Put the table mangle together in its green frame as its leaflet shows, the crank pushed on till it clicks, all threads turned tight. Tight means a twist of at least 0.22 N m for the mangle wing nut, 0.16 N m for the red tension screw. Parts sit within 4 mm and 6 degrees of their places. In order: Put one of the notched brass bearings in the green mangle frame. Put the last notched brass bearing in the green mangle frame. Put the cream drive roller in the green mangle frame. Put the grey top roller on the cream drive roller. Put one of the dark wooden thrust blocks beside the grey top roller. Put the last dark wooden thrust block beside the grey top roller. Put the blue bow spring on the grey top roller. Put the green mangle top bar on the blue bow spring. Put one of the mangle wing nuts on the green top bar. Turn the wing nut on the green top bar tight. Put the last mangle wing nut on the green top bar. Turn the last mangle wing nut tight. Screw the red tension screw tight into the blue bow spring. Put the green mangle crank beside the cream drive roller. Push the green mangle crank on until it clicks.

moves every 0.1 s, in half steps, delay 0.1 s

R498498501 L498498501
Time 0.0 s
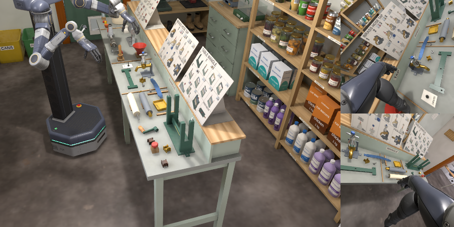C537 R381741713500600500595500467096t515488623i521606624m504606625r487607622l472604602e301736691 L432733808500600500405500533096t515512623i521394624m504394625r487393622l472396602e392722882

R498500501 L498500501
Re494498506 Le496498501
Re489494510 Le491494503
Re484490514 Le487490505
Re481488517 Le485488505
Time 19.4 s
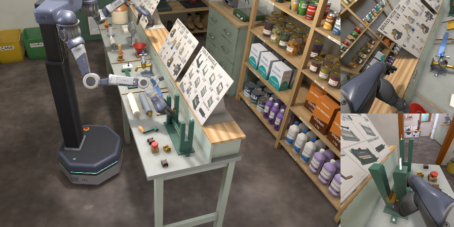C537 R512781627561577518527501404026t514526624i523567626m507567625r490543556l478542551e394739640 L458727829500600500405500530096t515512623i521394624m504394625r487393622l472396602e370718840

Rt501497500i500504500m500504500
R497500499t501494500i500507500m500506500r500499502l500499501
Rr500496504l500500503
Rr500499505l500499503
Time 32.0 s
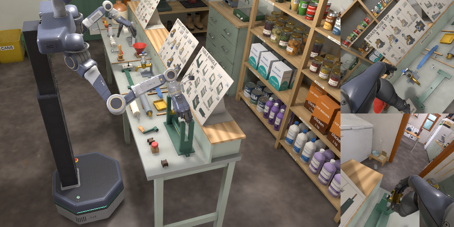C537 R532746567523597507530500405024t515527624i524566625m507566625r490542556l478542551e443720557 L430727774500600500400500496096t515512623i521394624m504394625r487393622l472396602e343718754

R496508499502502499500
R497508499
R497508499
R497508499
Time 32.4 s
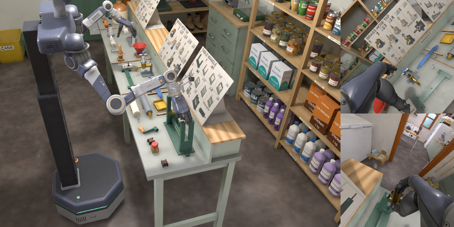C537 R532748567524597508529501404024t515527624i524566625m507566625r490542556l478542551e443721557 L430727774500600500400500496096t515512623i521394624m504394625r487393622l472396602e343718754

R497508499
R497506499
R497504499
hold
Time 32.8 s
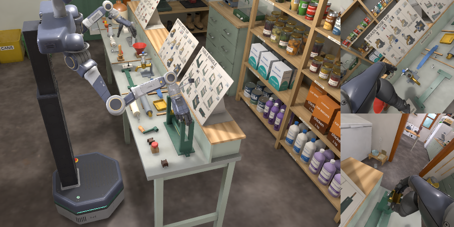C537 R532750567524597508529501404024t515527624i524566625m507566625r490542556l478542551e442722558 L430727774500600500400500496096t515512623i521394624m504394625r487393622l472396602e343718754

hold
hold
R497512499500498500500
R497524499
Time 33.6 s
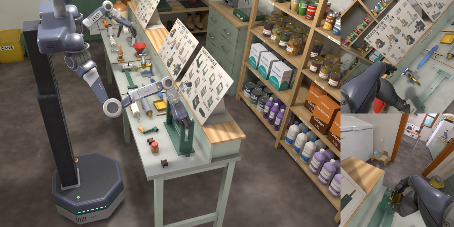C537 R532757567531594511530501405024t515527624i523566625m507566625r490542556l478542551e438727558 L430727774500600500400500496096t515512623i521394624m504394625r487393622l472396602e343718754

R492522496510500467500
R492528496510500467500
R493532498511500471500
R493534498509500476500
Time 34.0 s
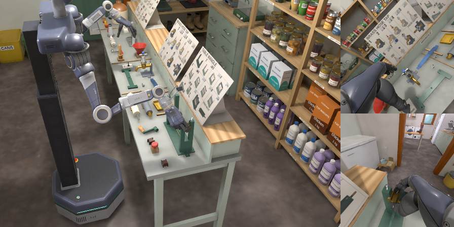C537 R531762567553583518530501405024t515527624i523566625m507566625r490542556l478542551e424736558 L430727774500600500400500496096t515512623i521394624m504394625r487393622l472396602e343718754

R493538498505500483500e466522512
R496544499
R497546499
R497544499
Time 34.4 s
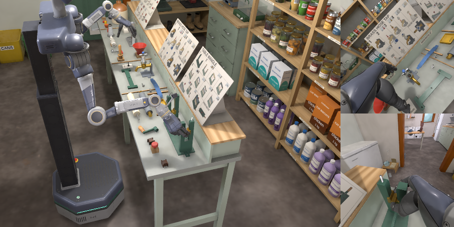C537 R531771567561577520530501405024t515527624i523566625m507566625r490542556l478542551e416741561 L430727774500600500400500496096t515512623i521394624m504394625r487393622l472396602e343718754

R497538499
R497532499
R497526499
R497520499
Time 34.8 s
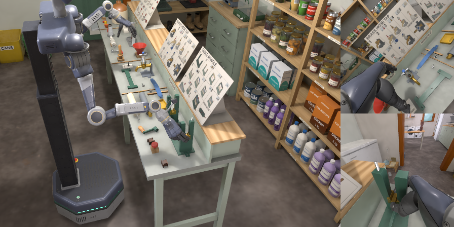C537 R531779567561577520530501405024t515527624i523566625m507566625r490542556l478542551e415743563 L430727774500600500400500496096t515512623i521394624m504394625r487393622l472396602e343718754

R497510499
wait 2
Rt501507498i500497499m500497499
Rt499500500i500499500m500499500
Rt500498500i500501500m500501500
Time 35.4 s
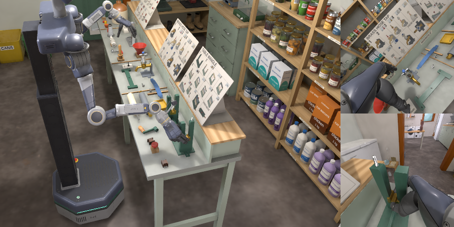C537 R531781567561577520530501405025t515527624i524566625m507566625r490542556l478542551e415743564 L430727774500600500400500496096t515512623i521394624m504394625r487393622l472396602e343718754

Rt500497500i500503500m500503500
Rt500497500i500504500m500504500
Rt500494500i500507500m500507500r500499502l500499501
Rt500495500i500505500r500497503l501497503
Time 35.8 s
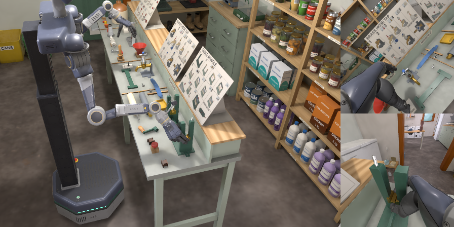C537 R531781567561577520530501405031t515523624i524569625m507569625r490542556l478542551e415743564 L430727774500600500400500496096t515512623i521394624m504394625r487393622l472396602e343718754

Rr500499506l501498505
Rt500499500i500501500r500499504
Rr500500503
Rr500500502l500501503
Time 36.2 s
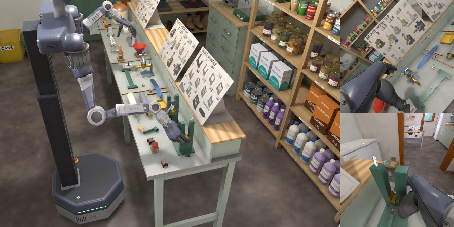C537 R531781567561577520530501405041t515519624i524574625m507575625r490540561l479539555e415743564 L430727774500600500400500496096t515512623i521394624m504394625r487393622l472396602e343718754

Rr500500502
Rr500500502l500500502
Rr500500502l500500501
Rr500500502
R490488497r500500502l501500501e495498493
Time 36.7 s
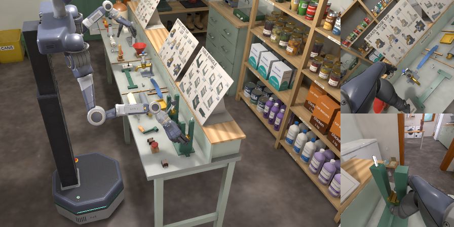C537 R531781567561577520530501405041t515519624i524574625m507575625r490540564l478540558e415743564 L430727774500600500400500496096t515512623i521394624m504394625r487393622l472396602e343718754

R476470491
R463456485
R457448485l500499501
R461450486
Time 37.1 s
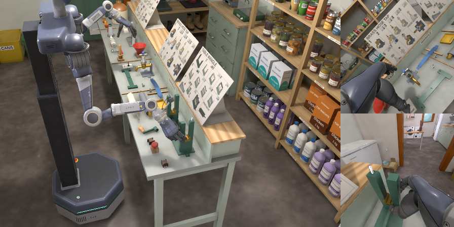C537 R525774565561577520530501405041t515519624i524574625m507575625r490540566l479540559e410744563 L430727774500600500400500496096t515512623i521394624m504394625r487393622l472396602e343718754

R469460490
R480476492e486500496
R492490496
hold
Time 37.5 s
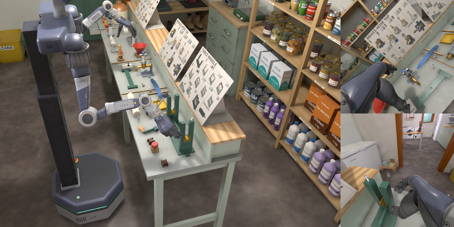C537 R519767563561577520530501405041t515519624i524574625m507575625r490540566l479539560e405746564 L430727774500600500400500496096t515512623i521394624m504394625r487393622l472396602e344718754

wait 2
Rt500499500i500502500
Rt500493501i500510502m499505501r500499505
Rt500482501i499517502m499515502r499501525l501497513
Rt500474499i498525499m498525501r497527550l499510537
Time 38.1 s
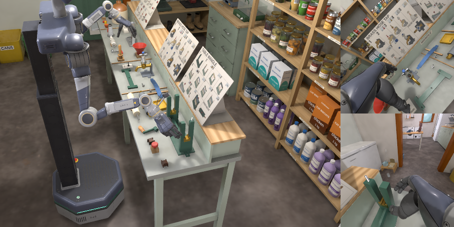C537 R520767563561577520530501405045t515517625i524578626m507576625r490540567l479539560e405746564 L430727774500600500400500496096t515512623i521394624m504394625r487393622l472396602e344718754

Rt500476497i497521497m498525499r497561549l494542547
Rm498517498r498561528l492563529
Rm499508499r500536506l494552506
Ri500502500r501516498l499525494
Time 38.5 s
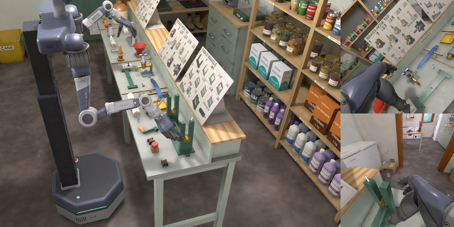C537 R520767563561577520530501405096t515490623i521604624m504604626r487590624l474575610e405746564 L430727774500600500400500496096t515512623i521394624m504394625r487393622l472396602e344718754

Rl500510495
hold
hold
hold
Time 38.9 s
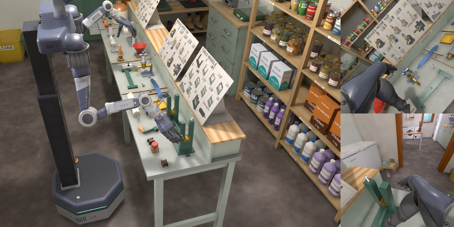C537 R520767563561577520530501405096t515488622i521605625m504607625r488606622l472601604e405746564 L430727774500600500400500496096t515512623i521394624m504394625r487393622l472396602e344718754

Rl500502499
Re501498491
Re504486469
Re509472448
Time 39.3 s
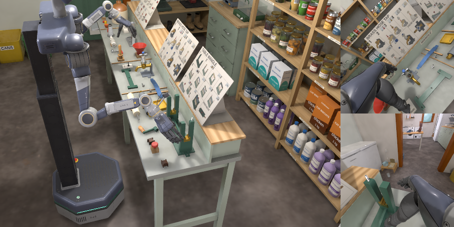C537 R520767563561577520531501405096t515488622i521604625m504607625r488606622l472604603e405745563 L430727774500600500400500496096t515512623i521394624m504394625r487393622l472396602e344718754

Re512462438
Re516456437
Re521450438
Re526446440
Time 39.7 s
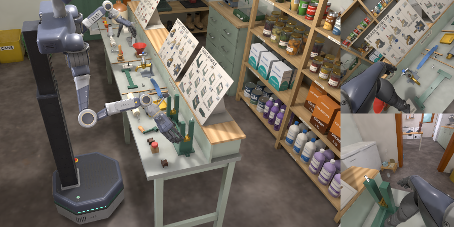C537 R520767563561577520530501405096t515488622i521604625m504607625r488606622l472604602e407738551 L430727774500600500400500496096t515512623i521394624m504394625r487393622l472396602e344718754

Re527440444
Re531436449
Re535434456
Re537432462
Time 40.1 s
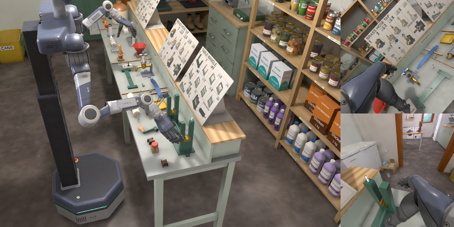C537 R520767563561577520530501405096t515488622i521604625m504607625r488606622l472604602e413725539 L430727774500600500400500496096t515512623i521394624m504394625r487393622l472396602e344718754

R497498499e532440472
Re519468487
hold
hold
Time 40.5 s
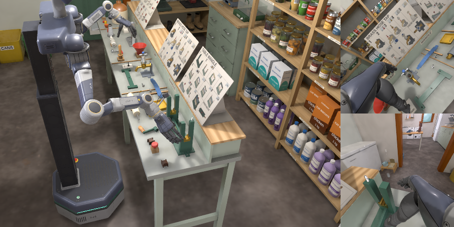C537 R520767563561577520530501405096t515488622i521604625m504607625r488606622l472604602e419714533 L430727774500600500400500496096t515512623i521394624m504394625r487393622l472396602e344718754

hold
R476496515492492503500t500506502i500498501m500497500r500498500l500498501
R451494534485482505500t500518502i500489501m500489500r500490500l500492504
R427490553477474506500i500488501m500488500r500489500l500492504e485486488
R412490569473468507500t500513500i500489500m500488500r500489500e493480487
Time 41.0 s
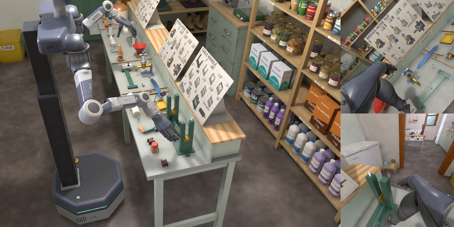C537 R514766567558579520537497407092t515494624i521600626m504602625r488603622l472601604e417713532 L430727774500600500400500496096t515512623i521394624m504394625r487393622l472396602e344718754

R408494581474466509500t500503500i500491499m500488500r500489500l500494503e506484494
R410498587474464511500t500501500i500502500m500499500r500493500l500493503e518492504
R412500592474464511500t500508500i500499500m500499500r499494500l500493502e534498513
R415504597477464512500t500504500i500497500m500496500r499498500l501494501e547508524
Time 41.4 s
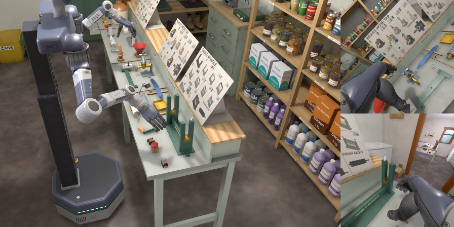C537 R495765584548586516559482422068t515506625i521588626m504588625r488588622l472592608e417710530 L430727774500600500400500496096t515512623i521394624m504394625r487393622l472396602e344718754

R421508600479462512500i500498500m500495500r500497500e556518538
R423510601479462512500i500497500m500495500e560528549
R426512604479462514500t500503500i500499500m500500499e560536564
R429516605482462515500t501509500i500496500m500499500e556542576
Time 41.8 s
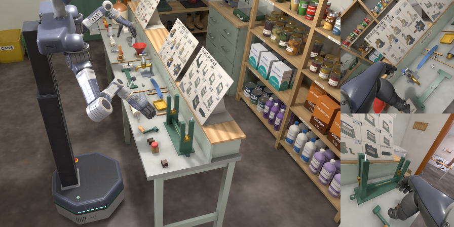C537 R477767606536592512580476445061t515510625i521587626m504586625r488585622l473586609e429714538 L430727774500600500400500496096t515512623i521394624m504394625r487393622l472396602e344718754

R434520608484462514500t500499500i500501500e548546583
R440524608486460513500i500499500e541542587
R445528608486458513500e534538590
R450532611486458515500e525536591
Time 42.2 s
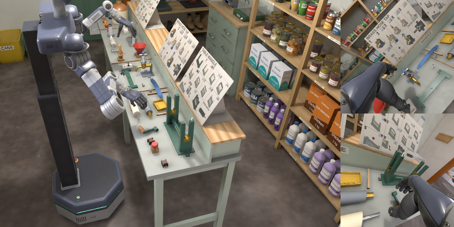C537 R462771630523597508595480474058t515512625i521586626m504585625r488585622l473586609e440723556 L430727774500600500400500496096t515512623i521394624m504394625r487393622l472396602e344718754

R456536611489456517500e520526586
R464540608491456516500e515518579
R476540595493460515500e513510567
R484538582495464515500e512502553
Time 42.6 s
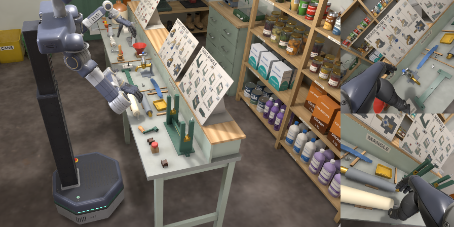C537 R452779654509600503599491508060t515510625i521585626m504585625r488585622l473586609e445730576 L430727774500600500400500496096t515512623i521394624m504394625r487393622l472396602e344718754

R493528558497474510500e511498537
R498518537500482506500e508496523
R500508517
hold
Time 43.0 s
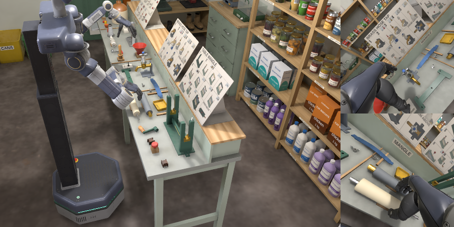C537 R449786668500600500596500529060t515510625i521585626m504585625r488585622l473586609e447730585 L430727774500600500400500496096t515512623i521394624m504394625r487393622l472396602e343718754

hold
R501498497500500500500
hold
hold
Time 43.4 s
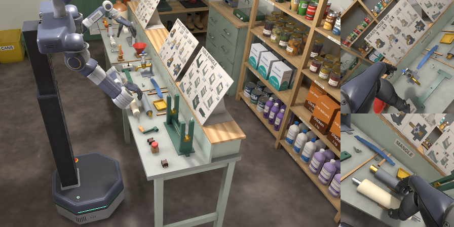C537 R449787669500600500595500530060t515510625i521585626m504585625r488585622l473586609e447730585 L430727774500600500400500496096t515512623i521394624m504394625r487393622l472396602e343718754

hold
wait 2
R501498496
hold
R499500496
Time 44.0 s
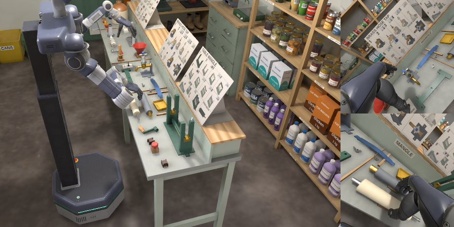C537 R449786669500600500595500530060t515510625i521585626m504585625r488585622l473586609e447730585 L430727774500600500400500496096t515512623i521394624m504394625r487393622l472396602e343718754

hold
hold
R497520499
R498540501
R498548501
